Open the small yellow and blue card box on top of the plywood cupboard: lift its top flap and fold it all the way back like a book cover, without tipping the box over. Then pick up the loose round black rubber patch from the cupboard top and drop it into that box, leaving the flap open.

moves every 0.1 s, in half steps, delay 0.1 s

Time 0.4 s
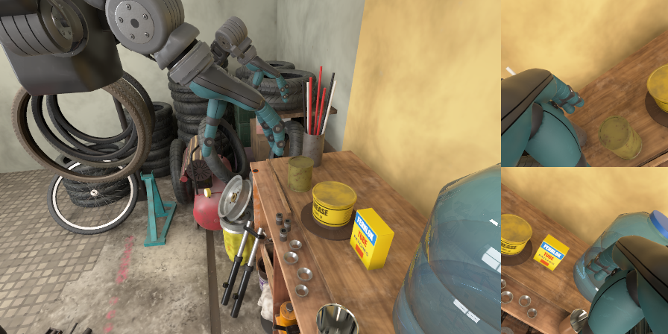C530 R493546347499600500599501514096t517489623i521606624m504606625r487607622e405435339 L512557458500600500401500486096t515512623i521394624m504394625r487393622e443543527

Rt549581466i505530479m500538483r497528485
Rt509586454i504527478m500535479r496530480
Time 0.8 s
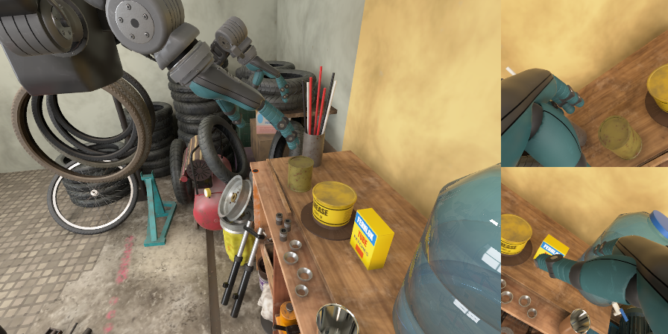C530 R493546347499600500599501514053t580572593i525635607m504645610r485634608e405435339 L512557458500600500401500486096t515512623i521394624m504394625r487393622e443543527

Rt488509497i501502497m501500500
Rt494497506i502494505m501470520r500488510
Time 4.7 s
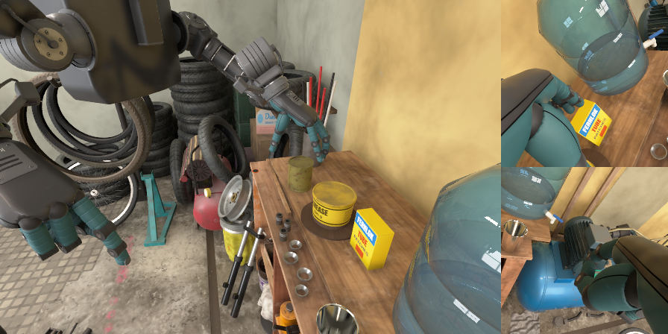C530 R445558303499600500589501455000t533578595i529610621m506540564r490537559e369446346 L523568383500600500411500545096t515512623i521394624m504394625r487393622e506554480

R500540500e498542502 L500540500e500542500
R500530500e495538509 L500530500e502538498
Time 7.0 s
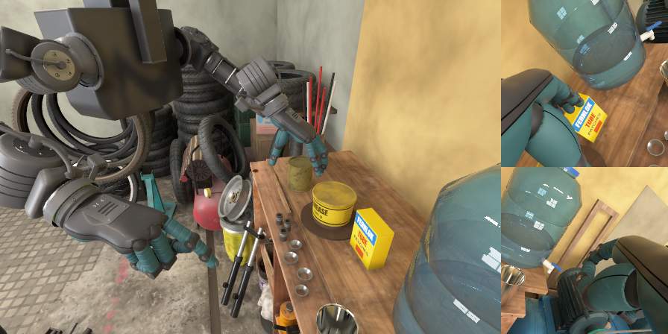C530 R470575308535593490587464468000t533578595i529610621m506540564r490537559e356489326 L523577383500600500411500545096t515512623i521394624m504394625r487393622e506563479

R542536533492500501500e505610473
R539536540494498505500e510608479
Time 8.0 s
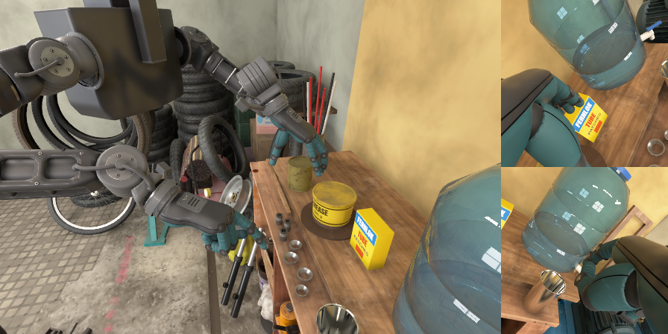C530 R487590331527596489594471480000t533578595i529610621m506540564r490537559e364535319 L523577383500600500411500545096t515512623i521394624m504394625r487393622e506563479

R506504517
hold
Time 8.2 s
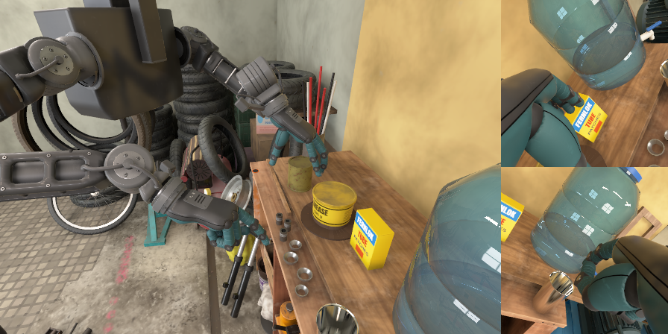C530 R487591333526596489594473482000t533578595i529610621m506540564r490537559e365537319 L523577383500600500411500545096t515512623i521394624m504394625r487393622e506563479

R500500502
hold
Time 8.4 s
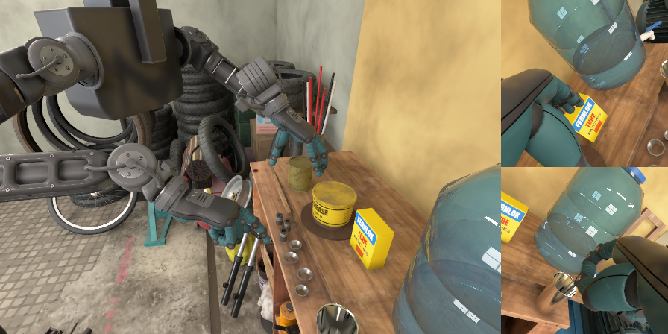C530 R488591334525596489595473482000t533578595i529610621m506540564r490537559e365537320 L523577383500600500411500545096t515512623i521394624m504394625r487393622e506563479

hold
R533510520498494498500 L534514514490490501500t500490501i500510501m500511500r500511500e518494534
R563522541495490494500 L565530527480480502500t500495501i500503501m500501500r500506500e519504558
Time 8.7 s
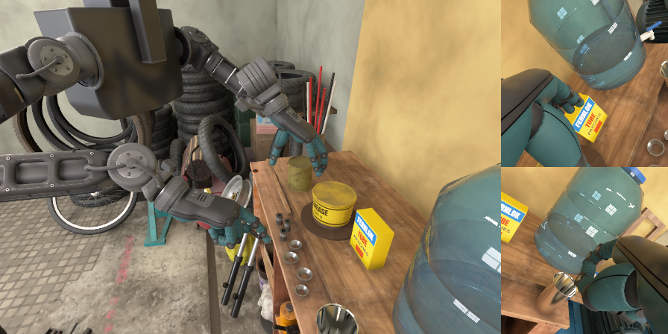C530 R488591334525596489595473482000t533578595i529610621m506540564r490537559e365537320 L523577383500600500411500545096t515512623i521394624m504394625r487393622e506563479

R585532559495488493500 L589540540474474505500t500483503i500509502m500506500r500507500e503526564
R581534555493488493500 L583544537472474505500t500497500i500503500m500500499r500504500e486540556
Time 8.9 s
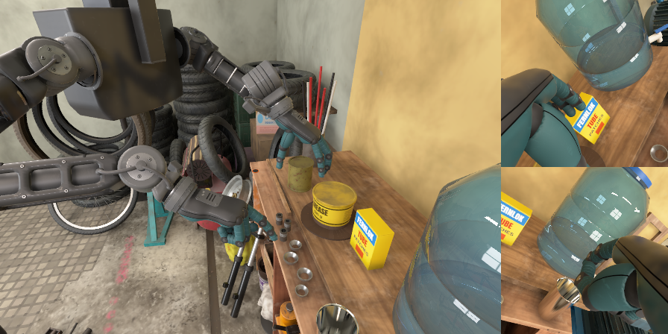C530 R493593337527596489595471486000t533578595i529610621m506540564r490537559e370546321 L529579385500600494408502539090t515505624i521401626m504400625r488401622e509563485

R578534549493488493500 L578550531472472503500t500487501i500508501m500506500
R578536551493488493500 L578552533472472503500t500503499i500500499m500504500
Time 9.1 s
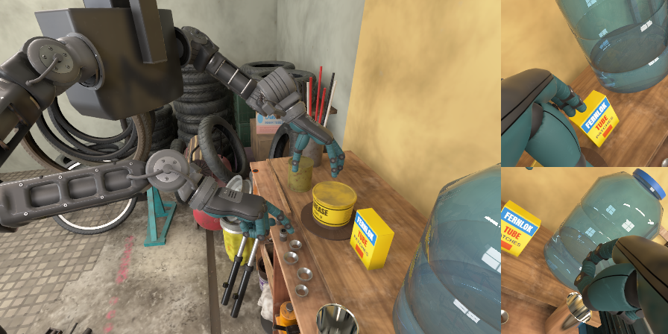C530 R502597343530595488595469491000t533578595i529610621m506540564r490537559e377555323 L538583388498599484405503530081t515499626i521404627m504401625r488403622e508567491

R581538553493486493500 L580552533472474503500t500496500i500501500
R578538551493486493500 L578554531472474503500t500485499i500508500m500506500
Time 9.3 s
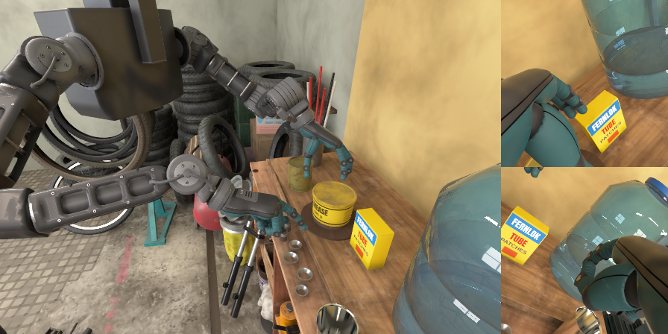C530 R510600348533594488594467495000t533578595i529610621m506540564r490537559e385563327 L546588391499597475402505520076t515496626i521406626m504403625r488404622e506570495

R578540547493488493500 L573556526474474503500t500499500i500500499m500501500
R578540547495488493500 L571558526474474503500t500509499i500497499
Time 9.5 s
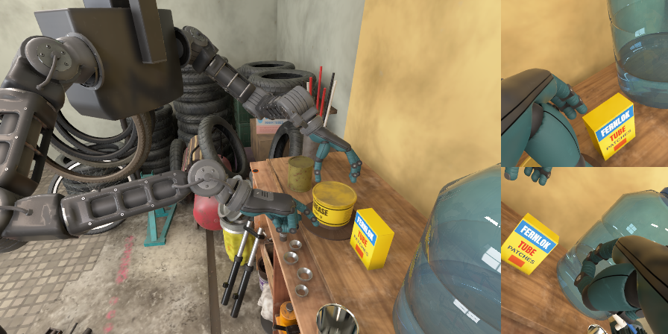C530 R518604353535593487593464501000t533578595i529610621m506540564r490537559e392568331 L554594394500594465401505511070t515492625i521408626m504406625r488405622e504573499

R576540546495488493500 L567560522474474503500
R571538542495490493500 L562562517476476503500
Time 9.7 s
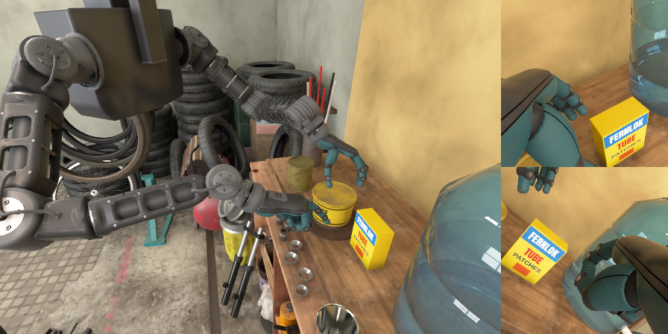C530 R526608358538591487592462505000t533578595i529610621m506540564r490537559e399572335 L561599396502590457400504502073t515494625i521407626m504406625r488405622e502575501

R562536533495490493500 L549560506478478503500e485514496
R553530524495492494500 L534554500482482502500
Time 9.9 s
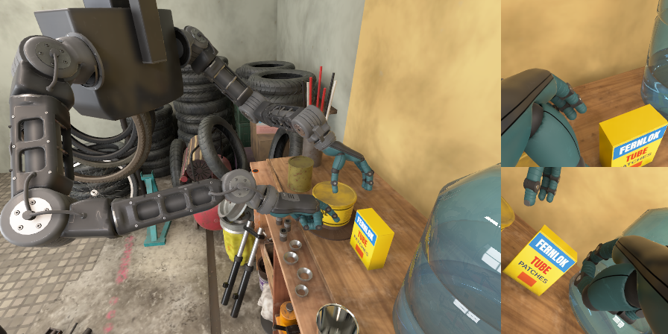C530 R534612363541590486591460510000t533578595i529610621m506540564r490537559e406575339 L568605397505587450400502493080t515500625i521405625m504405625r488405622e500577502

R532518512 L518534496488490501500
R513508505500498498500
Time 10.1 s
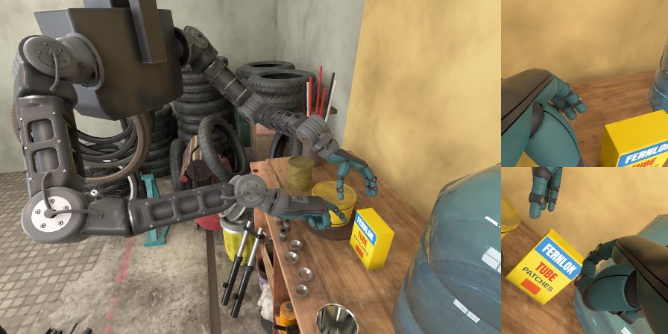C530 R540616365543589486590459513000t533578595i529610621m506540564r490537559e410576342 L572611398508583445401500486081t515501624i521405625m504405625r488405622e499578501

hold
hold
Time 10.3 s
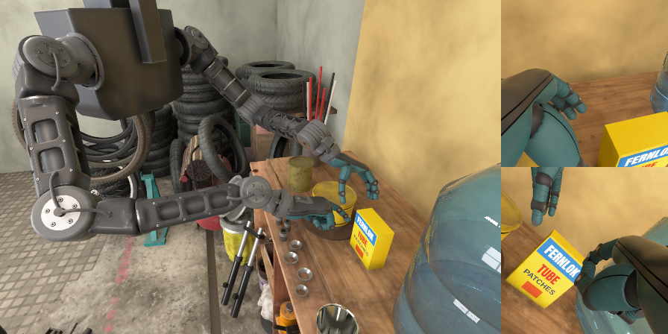C530 R541616366544589486590458514000t533578595i529610621m506540564r490537559e412577343 L573613397508582443401500485081t515501624i521405625m504405625r488405622e498579501

hold
R510506501 L506530479500498500500t500495500i500505500m500505500r500505500
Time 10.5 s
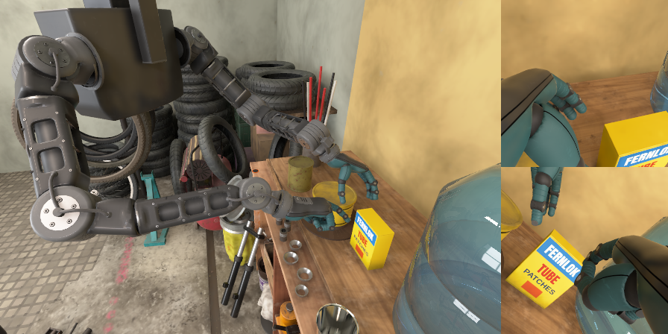C530 R541617366544589487590458514000t533578595i529610621m506540564r490537559e412577343 L573613397508582443401500485081t515501624i521405625m504405625r488405622e498579501

R518512502 L511558456
R524516501 L510568447t500495500i500505500m500505500r500505500
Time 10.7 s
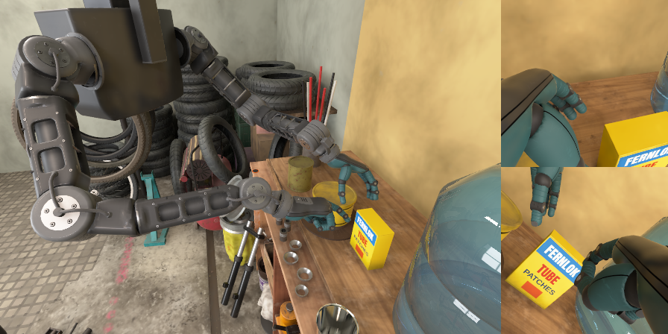C530 R542617366544589487590458514000t533578595i529610621m506540564r490537559e412577344 L573614396509582443401500484079t515500624i521407625m504406625r488406622e498579499

R522514499 L509556457500500498500t500495500i500505500m500505500r500505500
R520514502 L507546471t500495500i500505500m500505500r500505500
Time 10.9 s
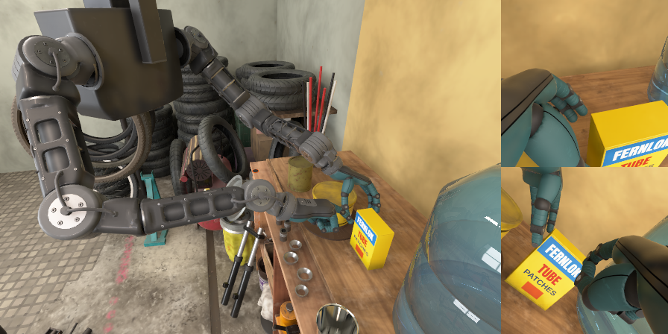C530 R544619366544589486590458514000t533578595i529610621m506540564r490537559e415577345 L574622390508582443401499484071t515496624i521410625m504410625r488410622e497578492

R516514502498502500500 L503536477t500495500i500505500m500505500r500505500
R514512500 L502518486t500496500i500505500m500505500r500505500
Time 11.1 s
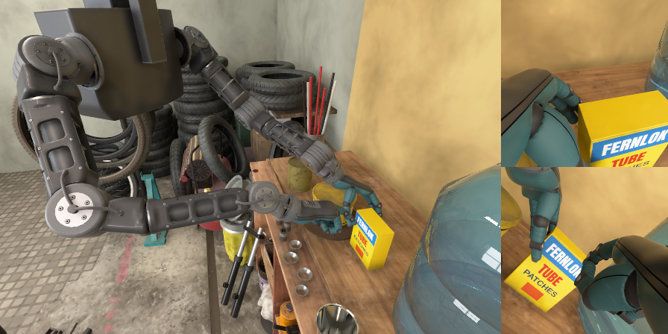C530 R546620366544589487590458514000t533578595i529610621m506540564r490537559e417577346 L575627387509582443401500484065t515493624i521414625m504414625r488413622e496578487

R514510502 Lt500496500i500505500m500505500r500505500
R514508500 Lt500496500i500505500m500505500r500505500
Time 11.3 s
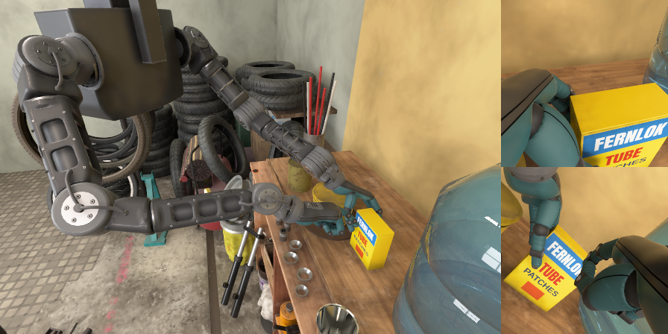C530 R548621366544589486590458514000t533578595i529610621m506540564r490537559e418578348 L575629385509582443401500484059t515491624i521417625m504417625r488416622e496577484

R512506503 Lt500496500i500505500m500505500r500505500
R506504499 L500502500t500496500i500505500m500505500r500505500
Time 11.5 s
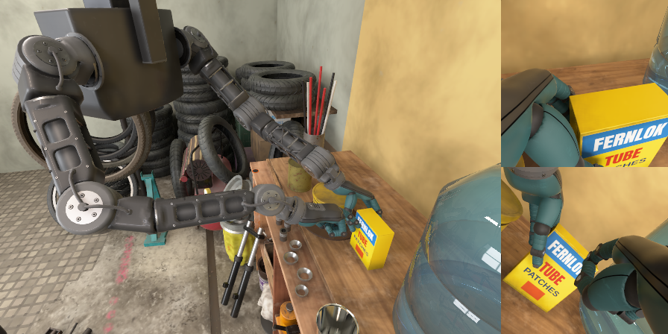C530 R549622366544589485590458514000t533578595i529610621m506540564r490537559e419578349 L576629385509582443401500484054t515488624i521420625m504420625r488419622e496577484

Lt500496500i500505500m500505500r500505500
Lt500496500i500505500m500505500r500505500
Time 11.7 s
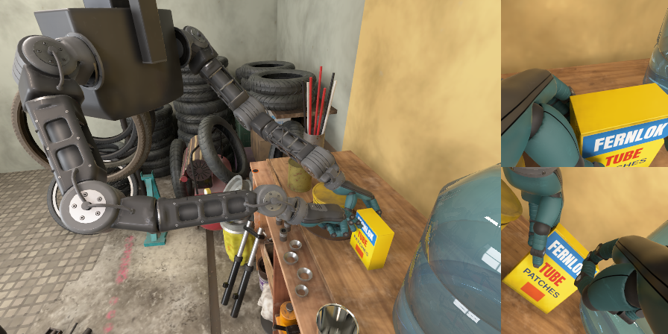C530 R550623366544589485590458514000t533578595i529610621m506540564r490537559e420578349 L576629385509582443401500484047t515485624i521424625m504424625r488423622e496577484

Lt500496500i500505500m500505500r500505500
Lt499500500i500501500m499500500r500506500
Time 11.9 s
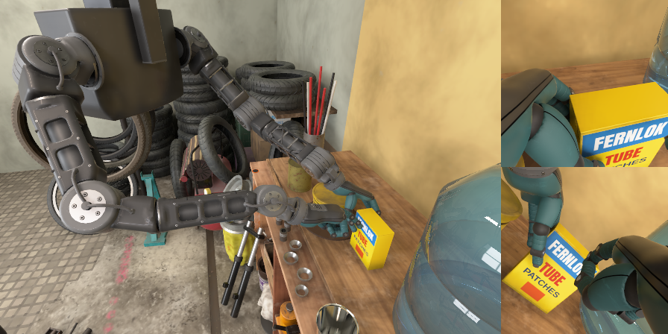C530 R550623366544589485590458514000t533578595i529610621m506540564r490537559e420578349 L576629385509582443401500484043t515484624i521426625m504426625r488425622e496577484

Lt500493499i500503499m500501499
Lt501486498i500506499m500502499
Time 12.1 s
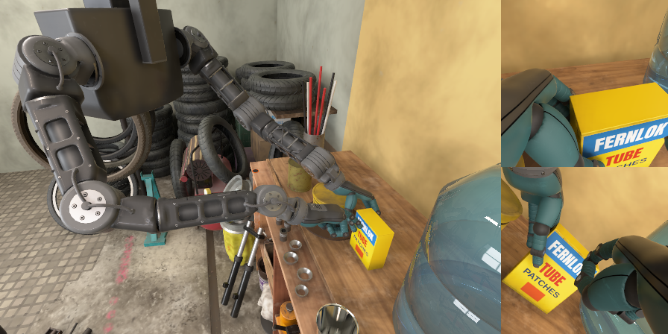C530 R550623366544589485590458514000t533578595i529610621m506540564r490537559e420578349 L576629385509582443401500484043t515485625i521427626m504427626r488429622e496577484

R508506503 Lt501481497i500509499m501505499
R523518509502498498500 Lt501483497i500509498m500505499
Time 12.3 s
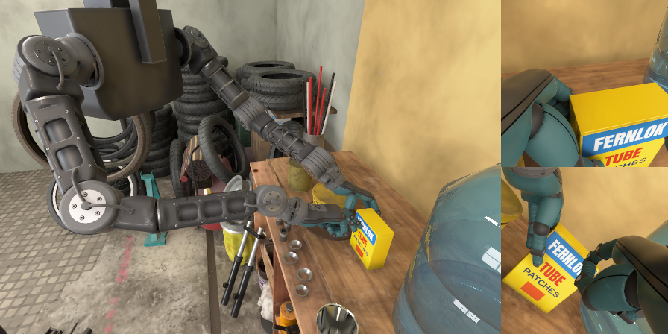C530 R550623366544589485590458514000t533578595i529610621m506540564r490537559e420578349 L576629385509582443401500484041t515483624i521427625m504426625r488431622e496577484

R530520513 Lt501483497i500512498m500508499r500503500
R525510509 Lr500503499
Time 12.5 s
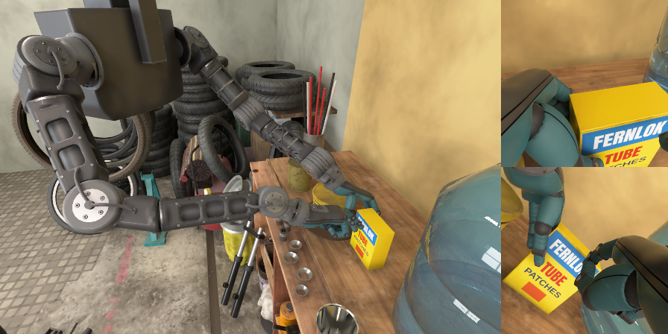C530 R552624367544589486590458514000t533578595i529610621m506540564r490537559e422578351 L575629385509582443401500484040t515481624i521427626m504426625r488431622e496577484

R517494504 Lm500507498r500503499
R508488499 Lr500503499
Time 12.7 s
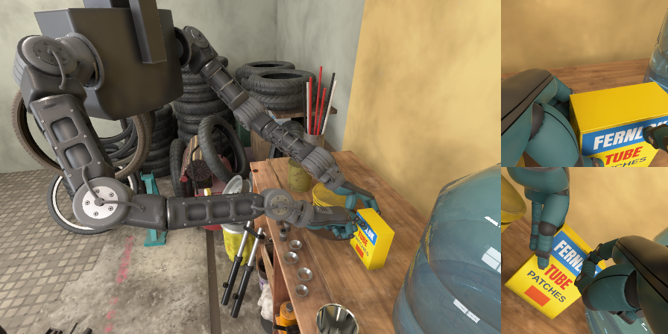C530 R555626368545588487589457514000t533578595i529610621m506540564r490537559e425578353 L576629385509582443401500484039t515482624i521428626m504427626r488432622e496577484

R502486500
R502486500
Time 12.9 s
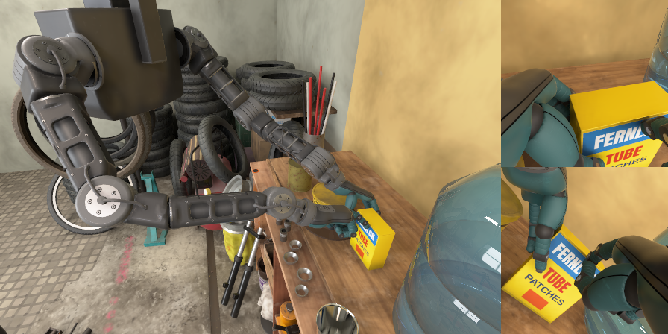C530 R556624368545588486589457514000t533578595i529609621m506540564r490537559e425577353 L576629385509582443401500484039t516482624i521428626m504427625r488434621e496577484

R504484502
R506482501
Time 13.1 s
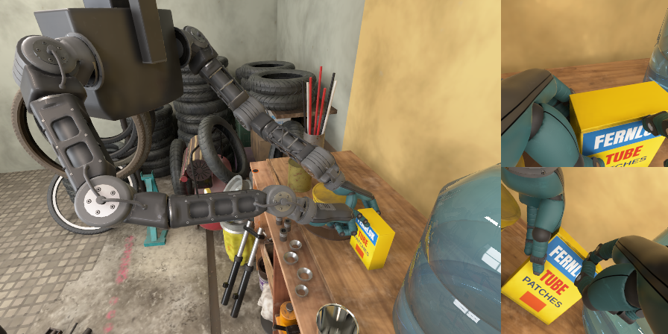C530 R556623368545588486589457514000t533578595i529609621m506540564r490537559e425577352 L576629385509582443401500484039t516482624i521428626m504427625r488435621e496577484

R512478503
R518476502i501502500
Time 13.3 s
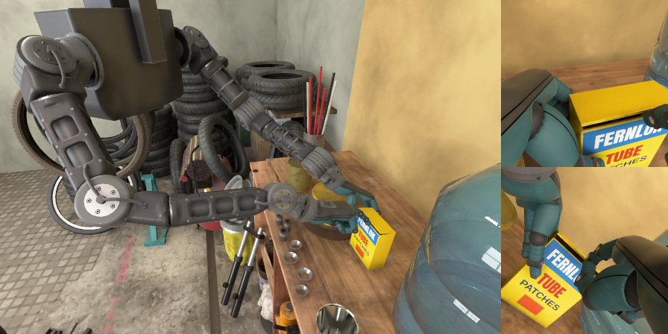C530 R556621368545588486589457514000t533578595i528609622m506540564r490537559e426576352 L576629385509582443401500484039t516482624i521428626m504427625r488435621e496577484

R527474505
R535476506
